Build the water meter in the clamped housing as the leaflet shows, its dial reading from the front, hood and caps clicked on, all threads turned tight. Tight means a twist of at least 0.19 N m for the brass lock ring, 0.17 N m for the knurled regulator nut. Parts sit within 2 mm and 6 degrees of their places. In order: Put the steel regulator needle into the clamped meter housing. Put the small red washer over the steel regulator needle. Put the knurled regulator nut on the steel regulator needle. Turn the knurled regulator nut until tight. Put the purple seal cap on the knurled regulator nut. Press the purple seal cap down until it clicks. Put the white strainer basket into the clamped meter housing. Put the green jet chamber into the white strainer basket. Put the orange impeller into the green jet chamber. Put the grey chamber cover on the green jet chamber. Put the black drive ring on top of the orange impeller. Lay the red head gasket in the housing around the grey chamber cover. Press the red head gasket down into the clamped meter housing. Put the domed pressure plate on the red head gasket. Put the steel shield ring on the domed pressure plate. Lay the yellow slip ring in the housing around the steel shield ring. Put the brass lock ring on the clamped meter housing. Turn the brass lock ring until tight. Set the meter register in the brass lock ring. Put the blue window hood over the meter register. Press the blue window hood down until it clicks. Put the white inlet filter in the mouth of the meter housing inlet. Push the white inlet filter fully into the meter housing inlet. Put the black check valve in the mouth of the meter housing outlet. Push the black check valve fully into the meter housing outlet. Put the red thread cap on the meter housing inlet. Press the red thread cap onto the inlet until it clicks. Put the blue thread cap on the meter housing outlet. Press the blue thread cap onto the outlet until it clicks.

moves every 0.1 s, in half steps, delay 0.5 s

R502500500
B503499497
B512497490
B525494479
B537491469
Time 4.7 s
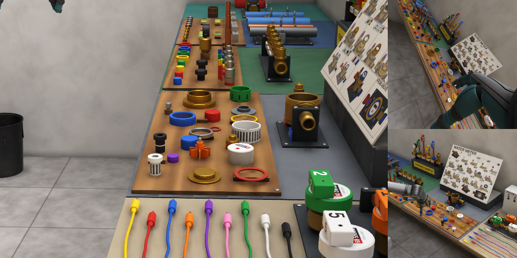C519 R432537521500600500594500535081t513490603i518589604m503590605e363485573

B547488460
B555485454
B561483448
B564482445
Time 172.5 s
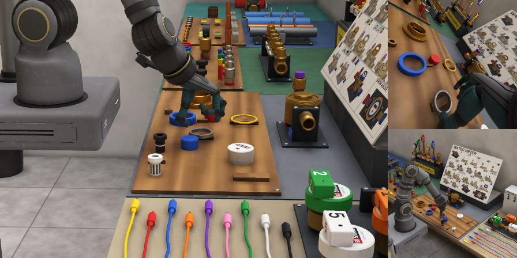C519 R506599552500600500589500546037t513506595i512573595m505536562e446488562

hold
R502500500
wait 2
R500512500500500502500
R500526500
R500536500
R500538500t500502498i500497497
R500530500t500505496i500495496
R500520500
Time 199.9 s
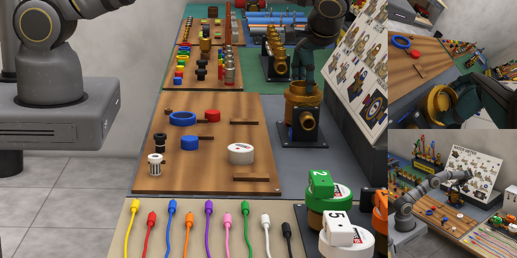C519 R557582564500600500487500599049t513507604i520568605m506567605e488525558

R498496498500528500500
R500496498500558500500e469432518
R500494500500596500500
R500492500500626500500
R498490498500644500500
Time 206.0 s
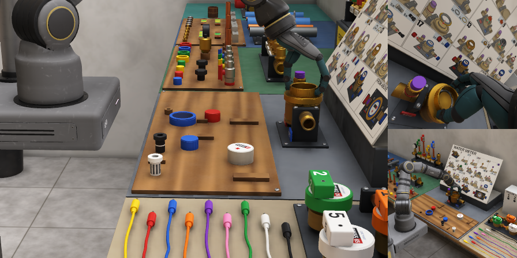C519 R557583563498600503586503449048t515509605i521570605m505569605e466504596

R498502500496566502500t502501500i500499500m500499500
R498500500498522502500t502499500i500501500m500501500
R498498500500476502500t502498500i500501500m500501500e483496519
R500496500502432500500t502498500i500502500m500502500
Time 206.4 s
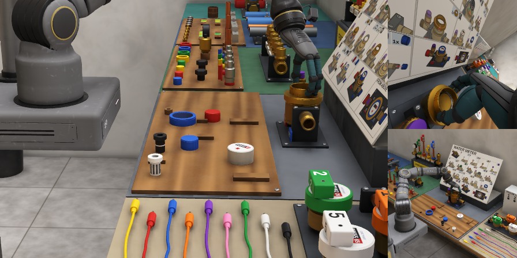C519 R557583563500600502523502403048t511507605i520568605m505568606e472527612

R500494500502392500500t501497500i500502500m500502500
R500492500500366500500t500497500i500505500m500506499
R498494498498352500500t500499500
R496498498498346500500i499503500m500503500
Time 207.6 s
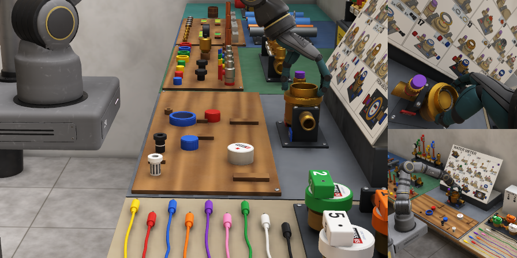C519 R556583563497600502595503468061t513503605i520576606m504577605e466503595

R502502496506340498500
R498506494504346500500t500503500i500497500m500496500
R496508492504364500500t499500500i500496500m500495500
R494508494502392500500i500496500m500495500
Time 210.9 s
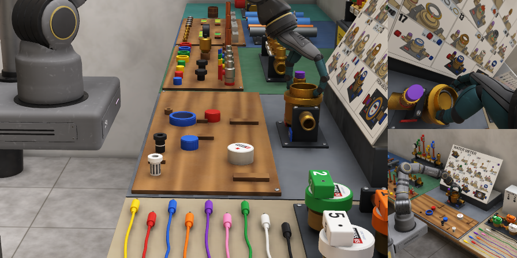C519 R557583563499600503574503433048t515507604i521568605m506568605e467512606

R496498500500498502500t502498500i500501500e498506504
R498496500500454500500t501498500i500501500m500501500
R498494500500410500500t501497500i500502500m500502500
R500492500500378498500t500495500i500506500m500506500
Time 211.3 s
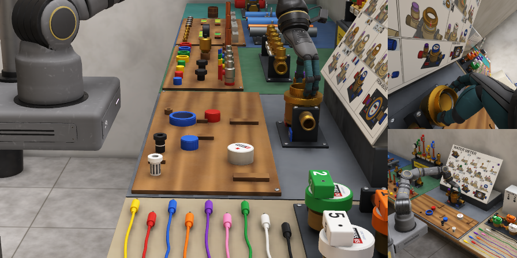C519 R557583563500600501508501400049t511507605i520567605m506568605e477532610

R498494500500358500500t500497500i499507500m500507499
R496498498500348500500t499500500i499505500m500504500
R496500498498346500500i499501500m500501500
R496500498498348498500
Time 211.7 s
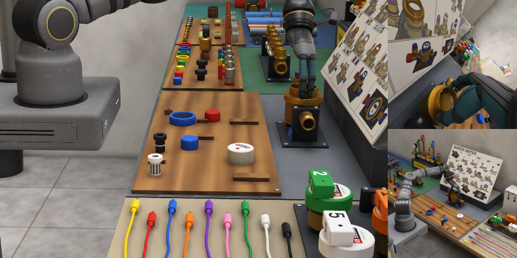C519 R557583563500600500496500400053t513505605i521569605m505570606e479534608

R500494502498352496500t500501500e482378303
R502486504498356494500
R504486504498354494500m501498500
R506486502500350494500e526504373
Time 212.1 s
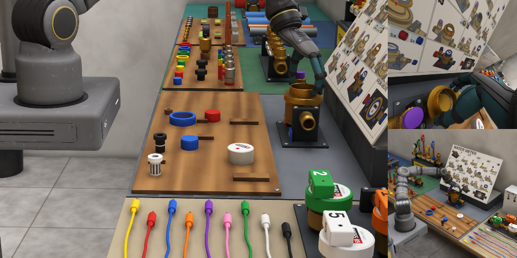C519 R557582563499600502559502420063t513501605i520576605m505576605e468519610

R506488498502346494500
R504494498504342496500
R502500496506342498500
R500504496506340500500
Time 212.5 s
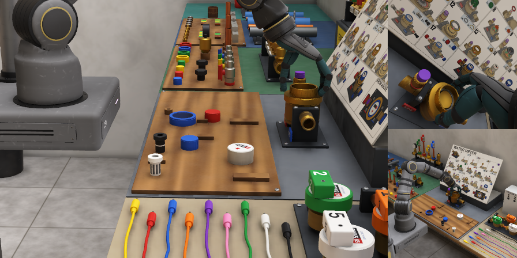C519 R556583563497600501599503485062t512503605i520576605m505578605e466498584

R498506494504352500500t500504500i500495500m500495500
R496508492504370500500
R494506494502404500500t500499500i500495500m500495500
R496506496502442502500t500498500i500495500m500495500
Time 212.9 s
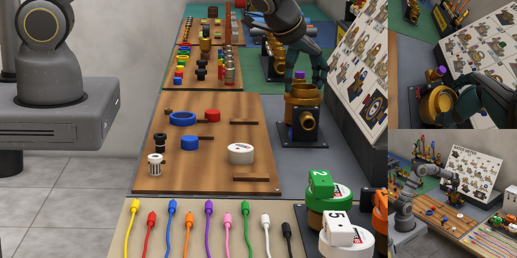C519 R557582564499600498580502560061t512503605i520576605m506575605e471500567

Ri500495500m500495500
R498500498500492500500t500501500i501500500m499500500
R498498496500514500500t500506500i500499500m500499500
R498496496500544500500t500512500i500496500m500496499
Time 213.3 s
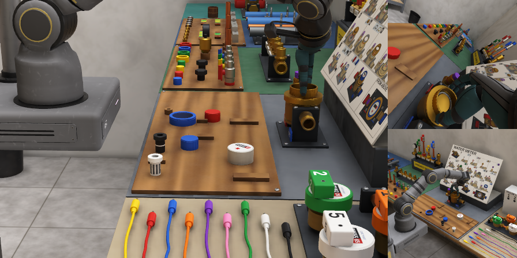C519 R557582564501600500513500599055t513504605i520572605m506572605e484516559

R500496498500578500500t501516499i499492499m500492498e455412522
R500494500498612500500
R500492500500636500500t501516498i499490499m500489498
R500490498500650500500
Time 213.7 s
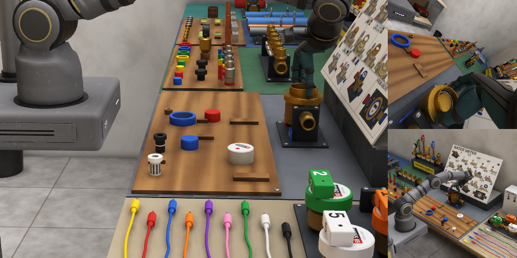C519 R557583564500600500488500599054t513503605i520569605m505569605e488525557

R498490498500654500500m500491498
R498490496500656500500t501518498i499492499
R496490496498654500500
R496492496498650500500
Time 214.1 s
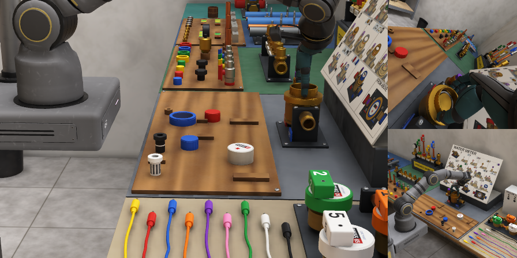C519 R557583564500600500519500598049t513507605i520568605m505569605e483515559

R496494496498646498500e474510651
R498496496498646498500t502514499i499490499m499489498
R500494496496648498500
R502492498494650498500
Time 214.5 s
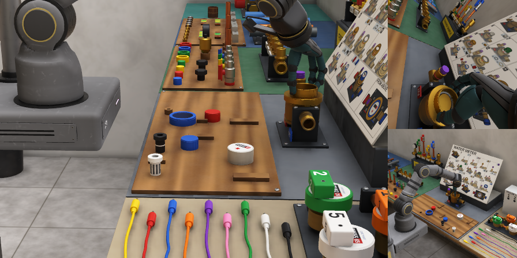C519 R557583564499600500583501555049t512507604i520567605m506568605e471500567

R502492500492654498500
R502494500492656498500
R500498502492652500500
R498500500494636500500t499517498
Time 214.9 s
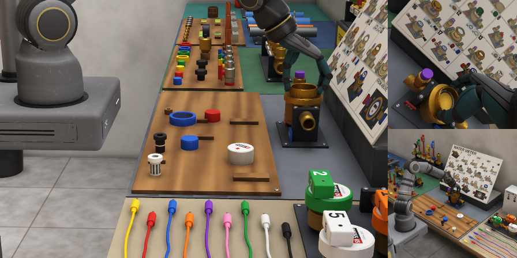C519 R557583563497600502598503479049t513509604i521570605m506570605e466499585

R496502500494610500500t500511499i499495499m500494499
R496502500496572500500t502502500i500499500m500498500
R498500500498532500500t502499500i500501500m500501500
R498498500500484502500t502498500i500501500
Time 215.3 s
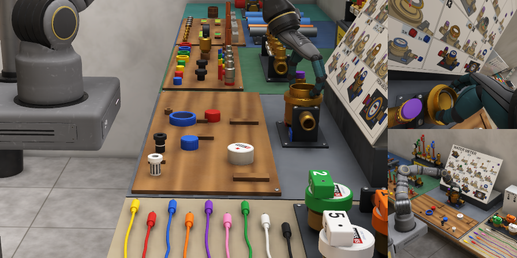C519 R557583563499600503554503416049t514507605i521568605m505568605e469520611

R500496500500442502500t501498500i500502500m500501499e460474536
R500494500500400500500t500498500i500502500m500502500
R500494500500370500500t500497500i500506500m500506500
R498494498500354500500t499499500m501506500
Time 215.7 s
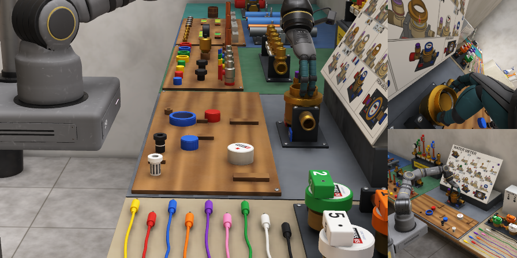C519 R557583563500600500493500400050t512506604i521568605m505569605e479534607

R496496498500346500500m501504500
R496500498498346500500i499501500m500501500
R496498500498348498500
R500492502498352496500e484392301
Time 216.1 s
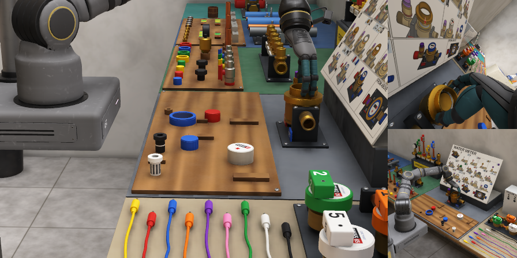C519 R557583563500600501512501401054t514504605i521571605m505571605e476531610

R502486504500356494500e493436315
R504486504500354494500i500499500m501498501e512480348
R506486500502350494500e532512379
R506490498504344494500e553540405
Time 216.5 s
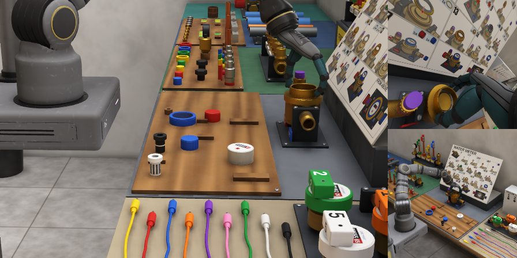C519 R557583563498600502578503438061t513503604i520576605m505576605e467510604

R504496496504342496500
R502502496506340496500
R500504494504342498500t500502500i500498500m500498500
R496506494504356500500t500505500i500495500m500495500
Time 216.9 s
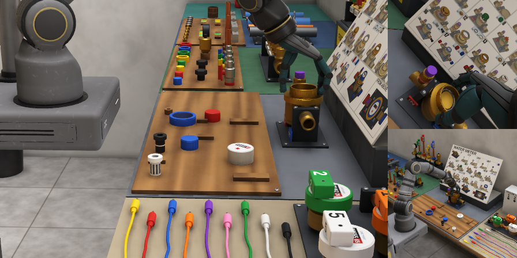C519 R556583564497600500600503509061t513503604i520576605m505576605e466497576

R496506494502378502500t500501500i500495500
R494506494502416502500t500499500i500495500m500495500
R496504496502452502500i500495500m500495500
Ri500495500m500495500
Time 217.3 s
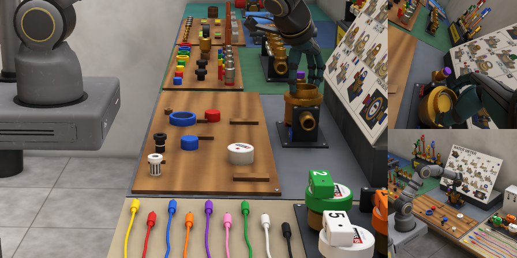C519 R557582564500600498561501579060t513503604i520576605m505576606e475504563

R498500498500492500500t500505500i500498500m500498499
Rt500512500i500495500m500496499
Rt501518499i500492499m500493498
R498500498500502500500m500492498
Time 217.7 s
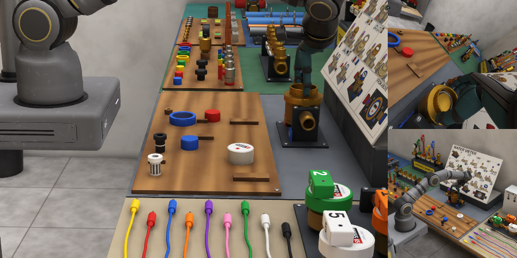C519 R557583564500600500496500600054t513504604i520570605m505571606e487522557

R500498498500524500500t501516498i499490499m500490498
R500496498500552500500
R500494498500590500500
R500494500500620500500e428384532
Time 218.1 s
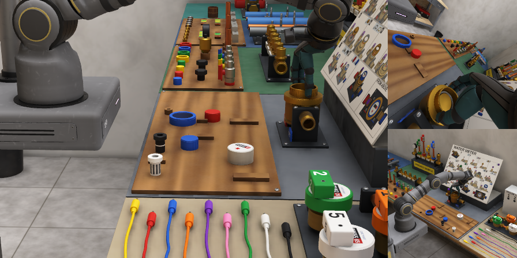C519 R557583564500600500487500599050t513507605i520569605m505569605e488526557

R500492498500642500500
R498490498500652500500
R498490496500656500500
R496490496500656500500
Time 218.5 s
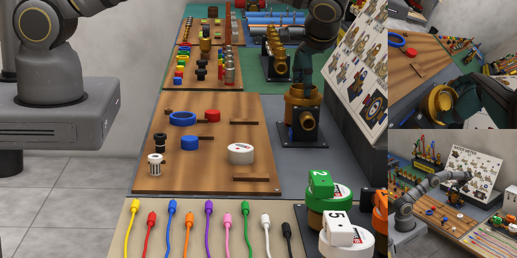C519 R557583564500600500501500600049t513508604i520569605m505569605e487522557

R496490496498652500500
R496492496498648500500e460482620
R496496496498642500500e478516659
R498496496498642498500
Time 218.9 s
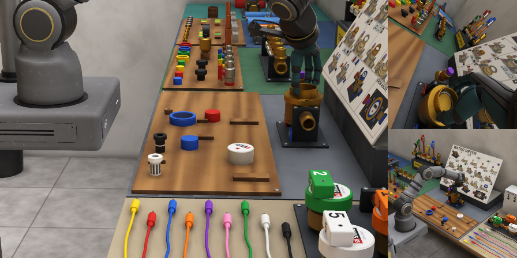C519 R557583564500600500566500575049t513507604i520568605m505568605e476505562

R500494496496642498500
R502492498494648498500
R502492500492652498500
R502494502492656498500
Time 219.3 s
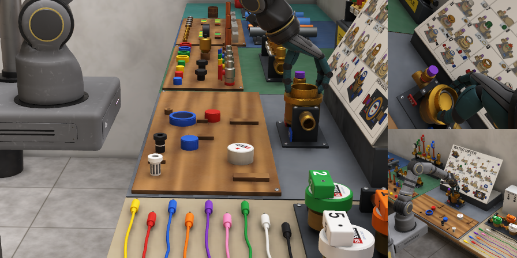C519 R557583563498600500600502504049t512509604i520570605m505570605e466497574

R500498502492650500500
R498500502494634500500
R498502500496606500500t501510500i499494500m500495499
R498500500496570502500t502501500i500499500m500499500
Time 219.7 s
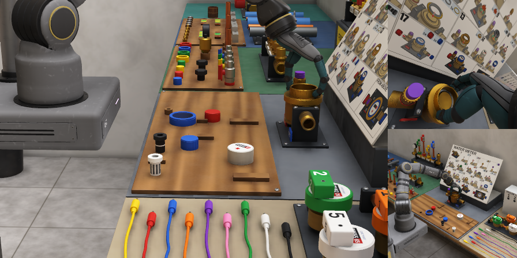C519 R557583563498600503575503434048t515508604i521569605m505568605e467508601

R498500500498528502500t502499500i500501500m500501500
R498498500500480502500t502498500i500501500m500501500e487496515
R500496500500436500500t501498500i500502500m500501500
R500494500500396500500t500497500i500502500m500502500
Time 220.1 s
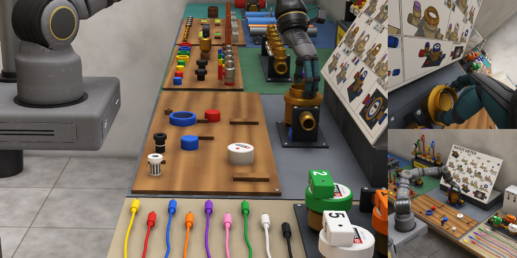C519 R557583563500600501509501400049t512507604i520568605m505568605e475530611

R500494500500368500500t500497500i500506500m500506500
R498494498500352500500t500498500i500505500m500506499
R496496498500348500500i500503500m500504500
R496500498498350500500m500501500
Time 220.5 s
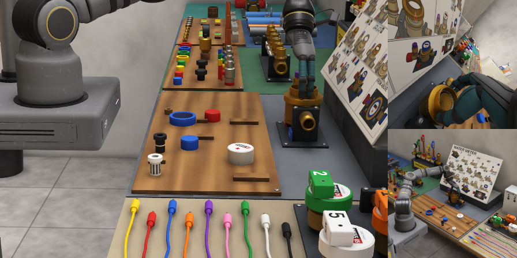C519 R557583563500600500495500400053t513505604i520570605m505570606e480534607

R496498500498354498500
R500492502498358496500t500501500m500499500
R502486504500362494500e493440317
R504486504500358494500
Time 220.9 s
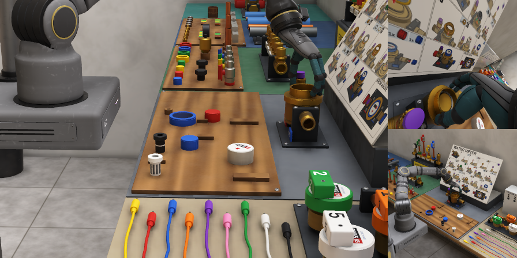C519 R557583563499600502558502419061t513503604i520576606m505576605e470522611

R506486502502352494500m501497501
R506490498502346494500m501499500
R506496496504342496500
R502502496504342498500
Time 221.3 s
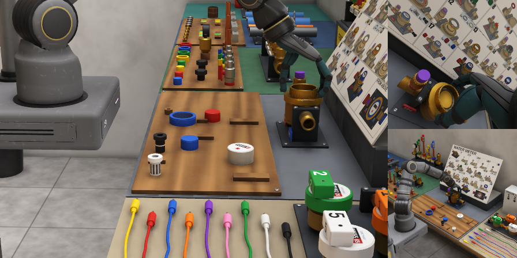C519 R556584563497600501598503481062t513503604i520576605m504578605e466500588

R500504494504342500500t500502500m500499500
R496506494504356500500t500506500i500496500m500495500
R496506494504374500500t500501500
R496506494502412500500i500496500m500495500
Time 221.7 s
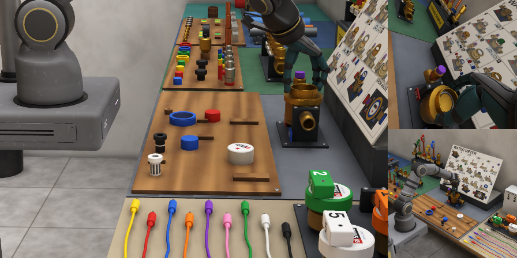C519 R557582564499600498584502555060t513503604i520576605m506575605e469499568

Ri500496500m500495500
Ri500495500m500495500
R496500498500496502500i500495500m499500500
R498500498500520502500t499502500i499500500m500499500
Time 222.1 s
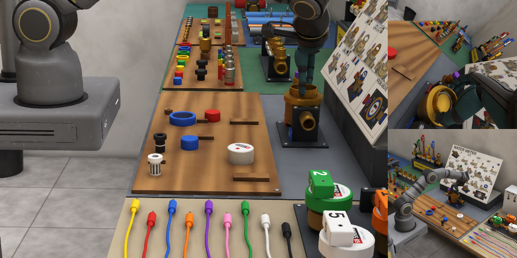C519 R557583564500600499518501598056t513505604i520574605m506572605e481513558

R498498496500548502500t500507500i499498500m500497499e473444511
R500496498500586500500t500513500i499495500m500494499
R500494498500618500500t501517499i499492499m500490498
R500492498500640500500
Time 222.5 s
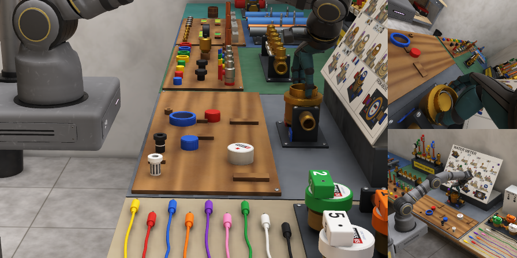C519 R557583564501600500488500599053t513504604i520569606m506569606e488524556

R500492498500650500500t501517498i499491499m500490498
R498490498500654500500
R498490496500656500500
R496490496498652500500e441454593
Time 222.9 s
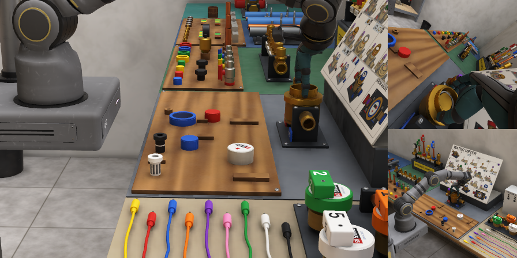C519 R557583564500600500514500599050t513507605i520569606m505569605e485519557

R496492496498646500500e460480620
R496494496498642498500e478512657
R498496496498640498500i499490499m499488498
R500494496496642498500
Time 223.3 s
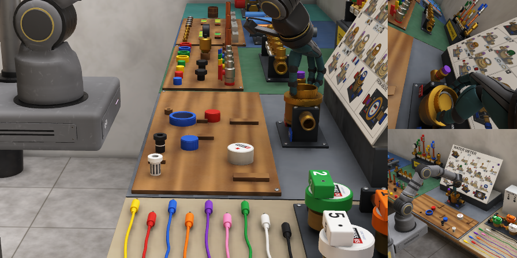C519 R557583564499600500580501560049t513507605i520568605m506569605e473502563

R502492498494646498500
R502492500492652498500
R502494500492654498500t497515498
R500496502492652500500
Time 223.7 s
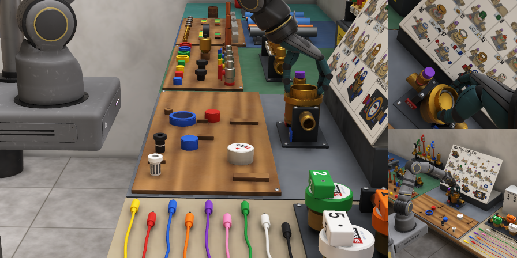C519 R557583563497600501599503487049t513509604i520570605m506571605e466497579

R498500500494636500500
R496502500496610500500t501511500i499495500m500494499
R496500500498572500500t502502500i500499500m500498500
R496500500498532500500t502499500i500501500m500501500
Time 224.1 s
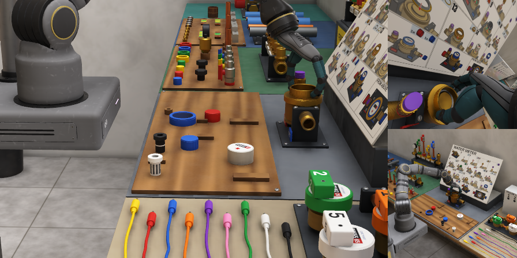C519 R557583563499600503562503422048t515508604i521568605m505568605e468513607

R498498500500484502500t501498500i500501500
R500496500500442500500t501498500i500502500m500501500e460472536
R500494500502400500500t501497500i500502500m500502500
R500494500500380500500t500496500i500506500m500506499
